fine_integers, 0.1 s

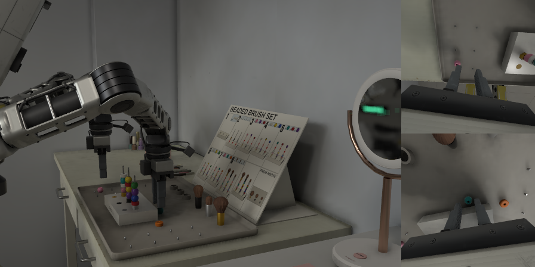R 454 -37 791, 0 0 -100, 10 -99 0, 29. L 329 183 825, 1 -1 -100, -7 -100 1, 30. Base. Camera 227 -1116 1147, 30 94 -16, 95 -30 0
45404,-3739,79078,-31344,-1601,-2,2894,32890,18290,82540,31318,-1090,91,3046,0,0,0

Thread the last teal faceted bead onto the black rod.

45400,-3744,79089,-31348,-1602,2,2894,32163,20674,79820,31388,-1092,74,3046,-25,3,-3
